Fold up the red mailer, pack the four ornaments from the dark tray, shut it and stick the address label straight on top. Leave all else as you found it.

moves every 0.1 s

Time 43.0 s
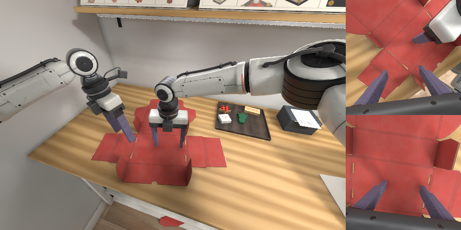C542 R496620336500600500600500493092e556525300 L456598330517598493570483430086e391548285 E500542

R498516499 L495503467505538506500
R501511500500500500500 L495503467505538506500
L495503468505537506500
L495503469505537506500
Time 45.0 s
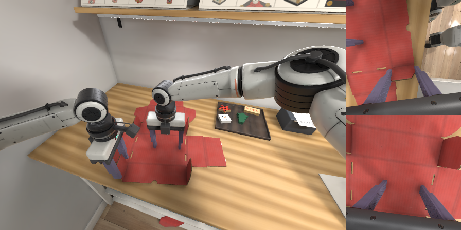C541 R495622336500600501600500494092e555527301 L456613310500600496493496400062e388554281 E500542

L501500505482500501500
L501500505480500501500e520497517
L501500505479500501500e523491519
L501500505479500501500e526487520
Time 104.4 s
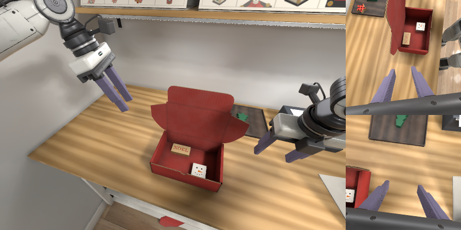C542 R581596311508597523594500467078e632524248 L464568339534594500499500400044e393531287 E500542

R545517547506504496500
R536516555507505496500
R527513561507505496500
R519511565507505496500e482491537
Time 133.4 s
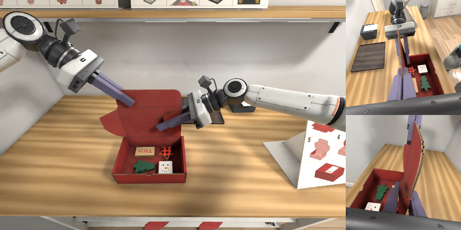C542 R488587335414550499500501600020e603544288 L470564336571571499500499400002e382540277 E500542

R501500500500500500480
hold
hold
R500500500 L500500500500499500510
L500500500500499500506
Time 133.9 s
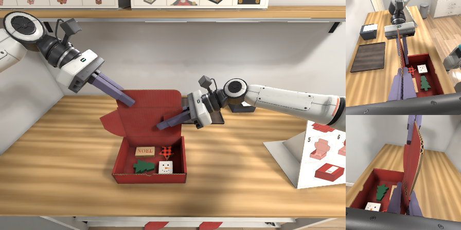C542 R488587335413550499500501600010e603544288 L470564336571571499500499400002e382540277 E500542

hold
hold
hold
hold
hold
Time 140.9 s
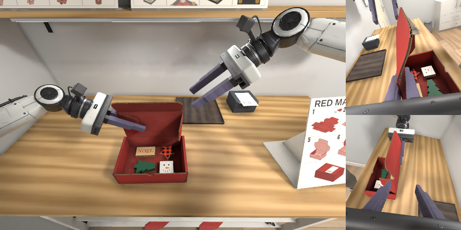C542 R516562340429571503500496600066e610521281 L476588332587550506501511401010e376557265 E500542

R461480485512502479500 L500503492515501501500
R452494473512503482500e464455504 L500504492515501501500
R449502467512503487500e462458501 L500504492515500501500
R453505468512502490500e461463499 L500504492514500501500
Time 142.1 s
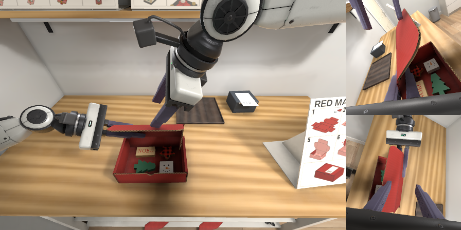C542 R489562320459587528500469595066e589496283 L476590327587545522500544410010e370557254 E500542

R501525492499500499500e498503502
R501527496e496503504
R501527499e496505505 L499501499501500500500
R501526499 L499502497505500500500
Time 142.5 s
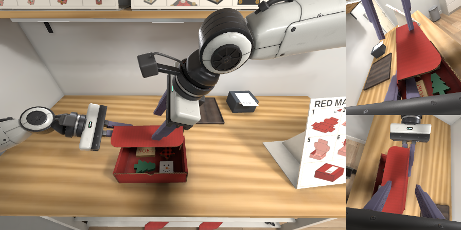C542 R489572318458587528500470595066e589497284 L476590327587545523500546411010e370557254 E500542

R501525497 L499504495509500501500
R501525495 L499505494513500501500
R501525493 L499507493516500501500
R501525492 L500509491518500501500
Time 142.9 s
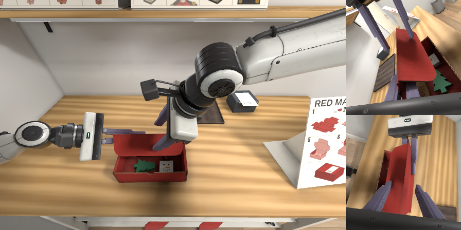C542 R489581315459587527500470595066e587500286 L476592325586539532500563423010e368557247 E500542

R501525492 L500509491519500501500
R500523493e493503505 L501510490519501501500
R500521495e493503505 L501510491517502501500
R500519497e494505505 L501509492515502501500
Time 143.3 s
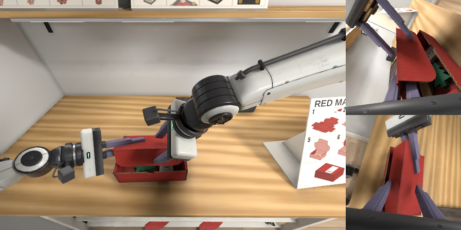C542 R489591312459587527499471596067e585502288 L476596322586528544501583445010e367561240 E500542

R500516498 L502508494512502501500
R500513499 L502507495510502500500
R500509499 L501505495507502500500
R500506499501500500529 L501504496504502500500e505513491
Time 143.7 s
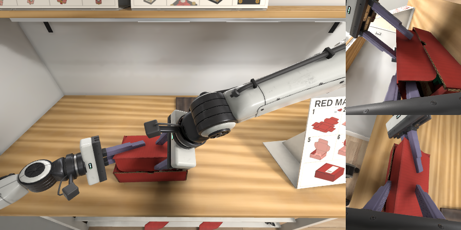C542 R489597310459587526499471596067e584505290 L476599320586521548500591460010e369569233 E500542

R500505497 L501502497502502500500e503508495
R501505494 L501501497500502500511e501503499
R501506491
R500506491
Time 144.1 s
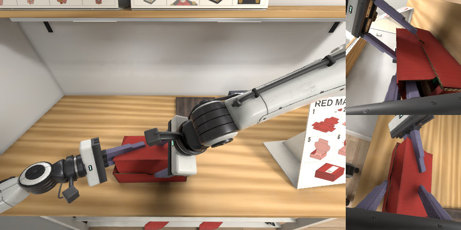C542 R489599307459587527499470595095e583505291 L476599320586520547500592462012e370571232 E500542

R499502495
R500502496
L498498501
L494497499501501499505
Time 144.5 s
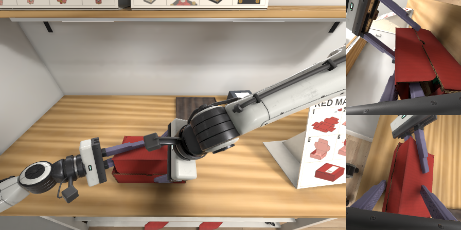C542 R489599306459587528499469595096e583506291 L476599319586520546500592461022e370571232 E500542

L482494488501508496500e504510480
L470491477500516493503e508516473
L463491476500519492500e511519481
L461492481501519492500e513522494
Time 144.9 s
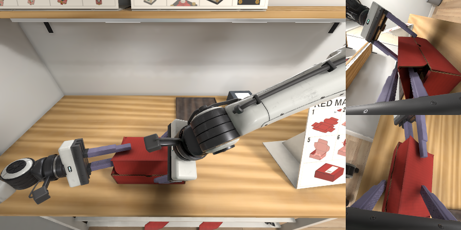C542 R489599306459587528499469595096e583506291 L465596312595513529500592461030e372576224 E500542

L458493486500516493500e514523503
L456494491499513494510e514521508
R501506499 L468491505489504501500e507509511
R500511497 L484484521476495509500e490485514
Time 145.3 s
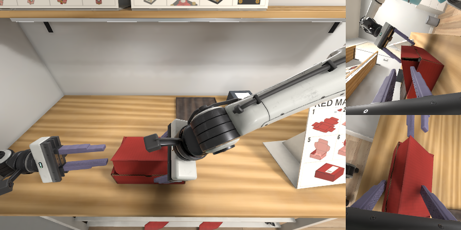C542 R489600306459587528499469595096e583506291 L448593310599508514499590456040e377583226 E500542

R501514496 L492481529469490514500e477463520
R501518495 L493481531467488514500e477455525
R501522495 L491481531467487514500e487466531
R499517499 L490481530468487515500e500485539
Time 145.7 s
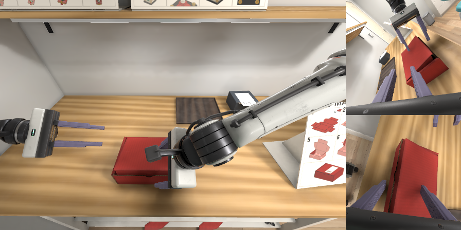C542 R489605304459587529500468595096e582510293 L444584322591536518493558419040e369568237 E500542

R500511500 L491480528468487515500e513500550
R500509500 L492480527468487514500e523503560
R500506500 L495486519478491510500e519501544
L498494508
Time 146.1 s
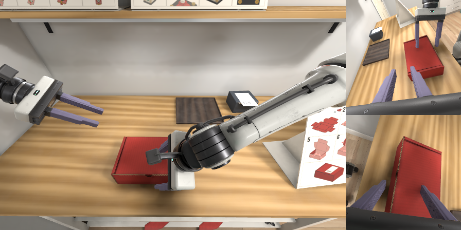C542 R489607305459586529499468595096e581512294 L441576333579560511500518402040e376568258 E500542

hold
hold
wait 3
L500501501
hold
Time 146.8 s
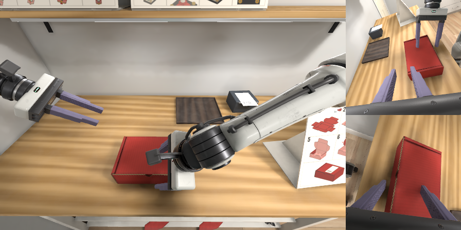C542 R489607305459586529499468595096e581512294 L441576333579561511500518402040e377568259 E500542

L500501502
hold
hold
hold
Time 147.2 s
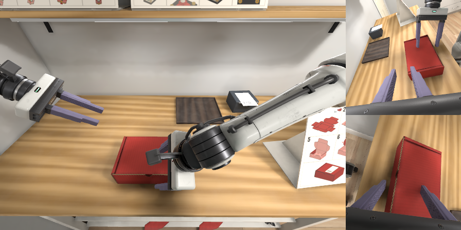C542 R489607305459586529499468595096e581512294 L441576334579561511500518402040e377568259 E500542

R500488500 L515509525509491507490
R500470500 L529518550519482514500
R500459500e507468484 L536518558523479517500
R503459497499500500460e509470482 L535515558524479516500
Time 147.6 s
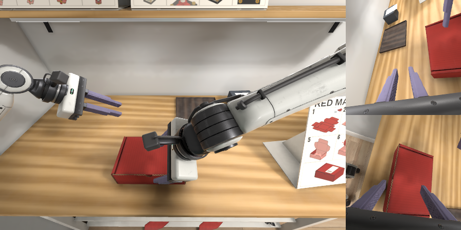C542 R489597304459587528500470595096e583504290 L451583350562567540515539409030e380571262 E500542

R513460489496500499460 L532512556524480515500
R526460479493500499460 L530511552522481514500
R538468478489500498461 L530509549522481514500
R549480482484499497500 L530509549522481514500
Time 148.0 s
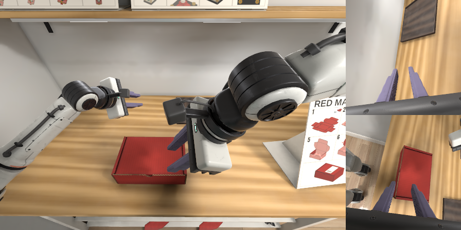C542 R502579297461591517499482598044e597497279 L466589376528557577526573437030e395579273 E500542

R552494494483500497500 L530509549522481514500
R551510513486501496500e535526486 L530509549522481515500
R544518522490502496500 L527506541520483514500
R526513515495502497500 L517502522512490508500
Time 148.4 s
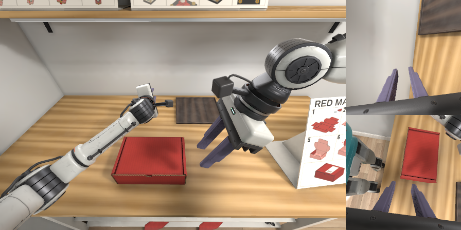C542 R521582301464593500501500600044e613508272 L478592394497535594522592467030e422586282 E500542

hold
hold
L499500500501500500500
hold
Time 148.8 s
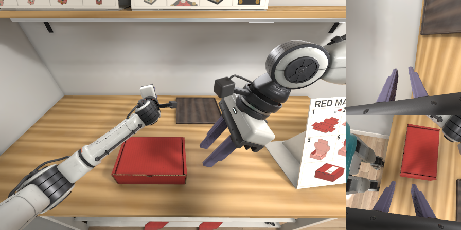C542 R522583301466594500501500600044e614509272 L478592394496532595521593469030e425587283 E500542

hold
B500500499
B500500491
B500500479
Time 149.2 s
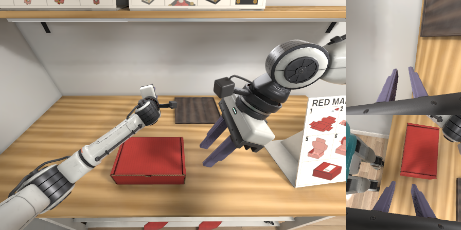C542 R522583301466594500501500600044e614509273 L478592394496532595521593469030e425587282 E500542

L501500500 B500500465
R501500500 L502500500 B500500453
B500500443
B500500435
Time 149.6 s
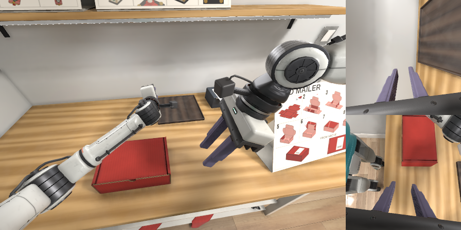C542 R522583301466594501501500600044e612509275 L478592394496532595521593469030e424587281 E500542

R501500499 L501500500 B500500429
B500500426
B500500426
B500500428
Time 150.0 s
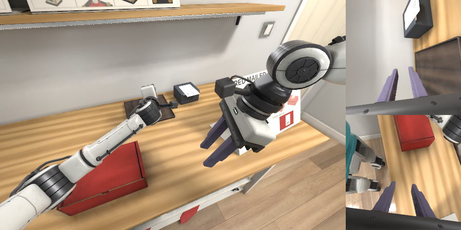C542 R523583301466594501501500600044e612509275 L479592395496532595521593469030e424587281 E500542

B500500432
B500500439
B500500448
B500500459
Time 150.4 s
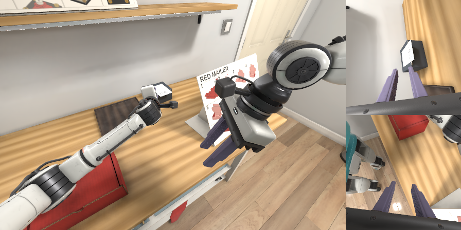C542 R522583301465594501501500600044e613509273 L479592395495532595521593469030e425587282 E500542

L499500500 B500500472
R499500501 L498500500 B500500485
L497500499
hold
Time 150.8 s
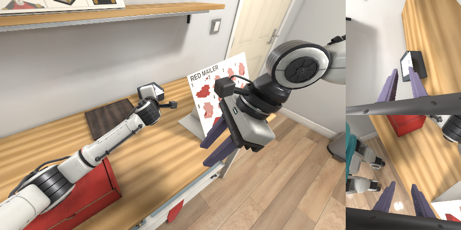C542 R522583301466594501501500600044e614509272 L478592394496532595521593469030e425587283 E500542

hold
hold
R500501500
hold
hold
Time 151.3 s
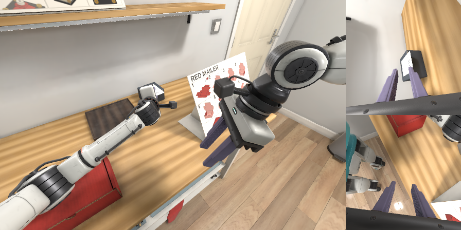C542 R522583301466594500501500600044e614509272 L478592394496532595521593469030e425587283 E500542

hold
L500510507500499500500
L501520515500498500500
L501523518500498500500
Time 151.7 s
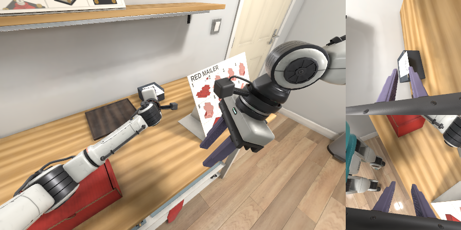C542 R522583301466594501501500600044e614509272 L478598398494532594522593470030e428587283 E500542

L501521518500498500500
L500515517
L499509516
L499504512500500500500
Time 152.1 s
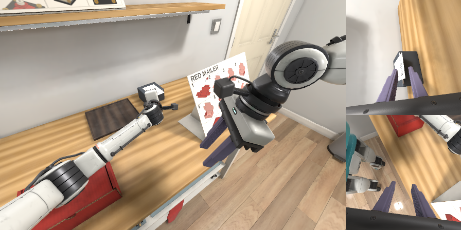C542 R522583301466594501501500600044e614509272 L478604406492532594522593470030e433586285 E500542

L499502507
L500501503
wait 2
L500500500500500500470
hold
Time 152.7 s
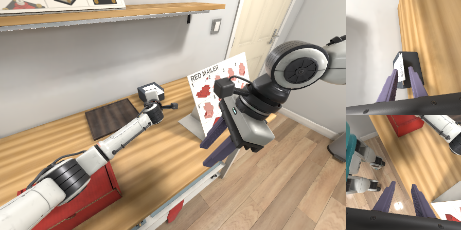C542 R522583301466594501501500600044e614509272 L478604407492532594522593470030e435585286 E500542

hold
hold
hold
hold
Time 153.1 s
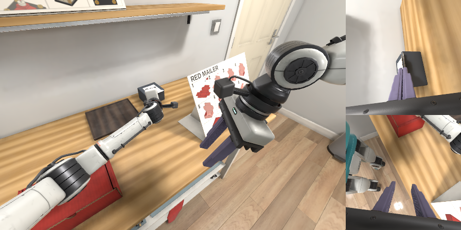C542 R522583302466594501501500600044e614509272 L478602408492530595522594472000e435585287 E500542

hold
L500510499
hold
hold
L500501499
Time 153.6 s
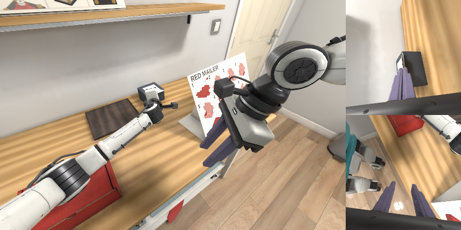C542 R522583301466594501501500600044e614509272 L478602407492530595521594472000e435585286 E500542

L501490498
L501476498
L503465496
L504459493
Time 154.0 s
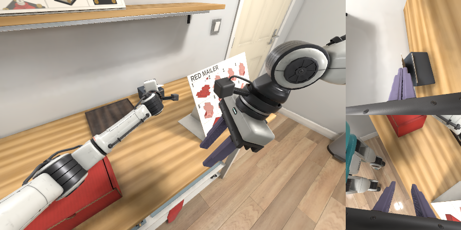C542 R522583301466594501501500600044e614509272 L478593406492532594522593470000e433582288 E500542

L506459492
L504474495
L502491498
hold
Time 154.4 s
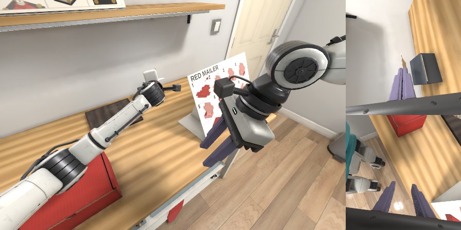C542 R522583301466594501501500600044e614509272 L480581404492533594522593470000e433579290 E500542

hold
hold
B499500505
B497500514
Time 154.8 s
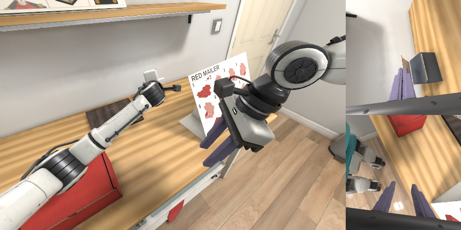C542 R522583301466594500501500600044e614509271 L480581404492533594522593470000e434579290 E500542

B495500525
L498500500 B492500534
R499500500 B490500543
B489499551
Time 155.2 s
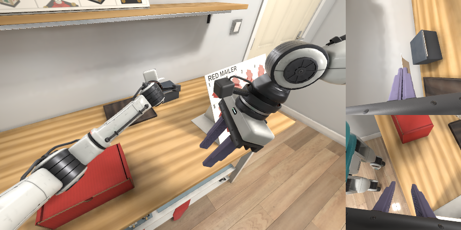C542 R522583301466594500501500600044e615509270 L480581404492533594522593470000e435579292 E500542

L499500499 B488499558
L499500500 B486499565
R499500500 B485499571
B484499575
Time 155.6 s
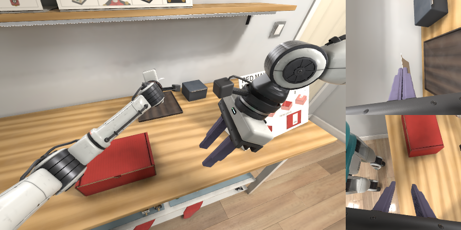C542 R522583301466594500501500600044e615509270 L479581404492533594522593470000e435579292 E500542

L499500500500499500500 B483499577
B483499579
B483499580
B483499579
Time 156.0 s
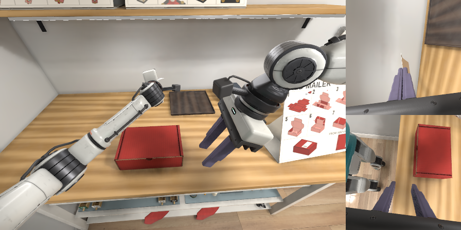C542 R522583301466594500501500600044e615509270 L479581404492533594523593470000e435579292 E500542

B483499577
B484499574
B485499569
L501500500 B486499563
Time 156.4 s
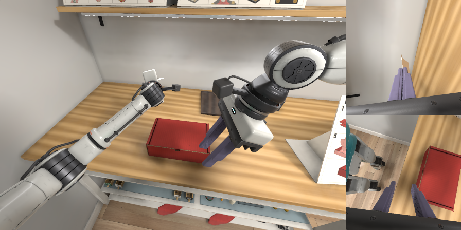C542 R522583301466594500501500600044e615509270 L479581404492533594523593470000e435579292 E500542

B488499556
B490499548
R501500500 B491499540
L501500500 B493500531
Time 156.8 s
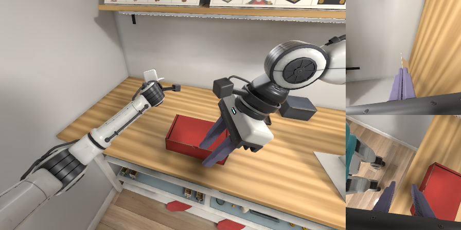C542 R522583301466594500501500600044e614509271 L479581404492533594523593470000e434579291 E500542

L501500500 B496500521
L502500501 B498500511
R501500501 L502501501
L502500500
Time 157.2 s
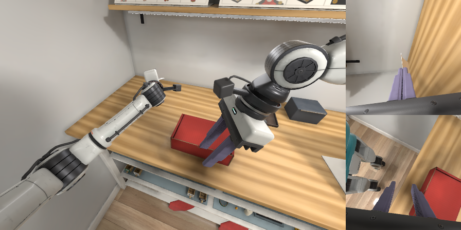C542 R522583301466594500501500600044e614509272 L480581404492533594523593470000e434579290 E500542

hold
R500500500
hold
hold
R515501517499503500468 L516501480500509500500
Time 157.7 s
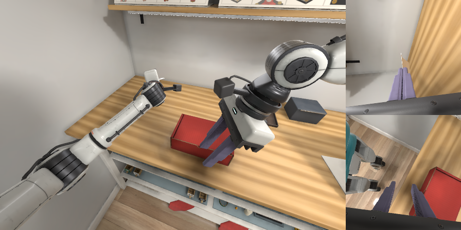C542 R522583301466594501501500600044e614509272 L480581404492533594523593470000e434579290 E500542

R529503535498507500500 L531503459500519500500
R534504541498508500500 L537504451500522500500
R532504542498508500500e504507499 L537504451500523500500
R530505545498509499500e499503503 L537504450500523500500
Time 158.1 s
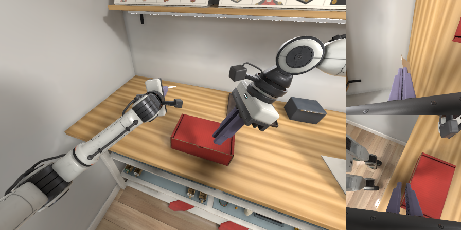C542 R535584318465594501512503599012e617514270 L494583385520532592513593465000e422586283 E500542

R529506546499510498500e496504507 L537504449500522500500
R528506546500509498500e494505509 L537504449500522500500
R527506547501508498500e491504511 L537504449500523500500
R525506548502508498500e488504514 L537503448500523500500
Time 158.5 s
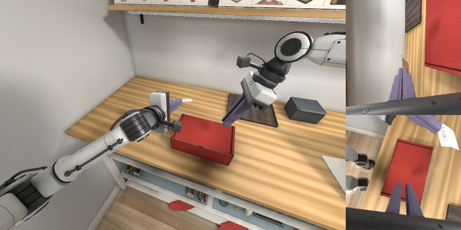C542 R548587338467594504525504597012e614516275 L510584362549532581501593463000e413588278 E500542

R524506549502507498500e485505517 L537503447500523500500
R522506550503507498500e481506520 L536504447500523500500
R519506547503506498500 L533505450500522500500
R512504529 L520512468499514500500
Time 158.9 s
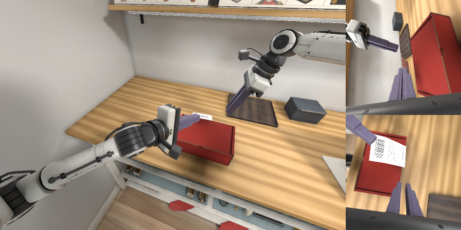C542 R558589359470595510534501594012e607519283 L525586340572532561489593465000e408586276 E500542

R504501510 L507520488
R500500502501501499500 L500522494
L497517494500501500500
L498509496
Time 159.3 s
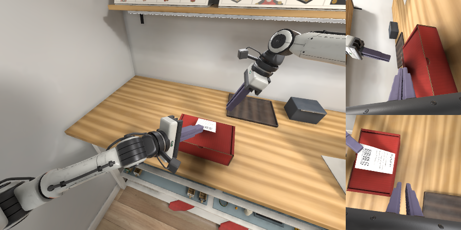C542 R559590361471595511535500594012e605520284 L526593335575532557487593465000e406588273 E500542

L499504498
hold
hold
hold
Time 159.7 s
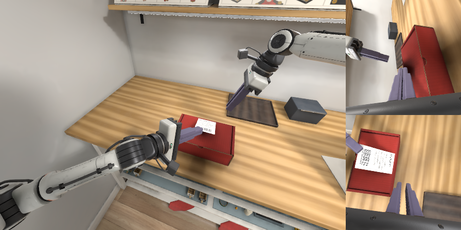C542 R559590361471595511535500594012e605519284 L526594335575532557487593465000e406588272 E500542

hold
L501499500
hold
hold
hold
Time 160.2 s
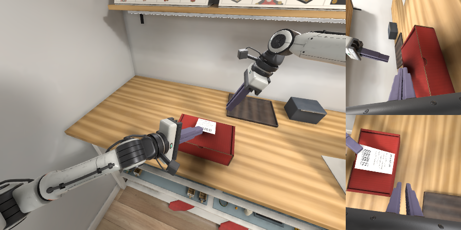C542 R559590361471595511535500594012e605519284 L526594335575532557487593465000e406588272 E500542

R485504493498500495500 L497504496500501500500
R470508485496500490500 L494509492
R463509482496500487500e471485514 L493512492500501500500
R464509483496500487500e466486515 L496511494
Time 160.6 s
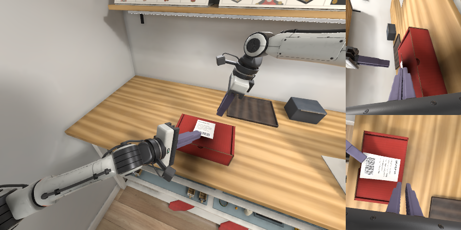C542 R547593355486599506536500593012e598516288 L524598332576532556486593465000e403589270 E500542

R466511483495500488500e463492516 L499507497
R468513484495500489500e463496514
R478518489497500492500
R489523494499500496500
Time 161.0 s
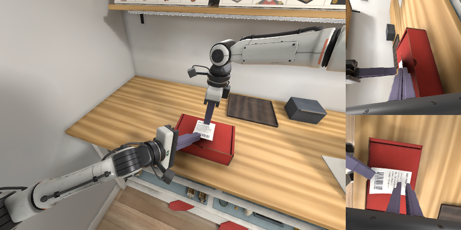C542 R536600350500600500536500593012e584514294 L524599332576532556486593465000e403590269 E500542

R497521498
R499514499
R500506500
L500500499
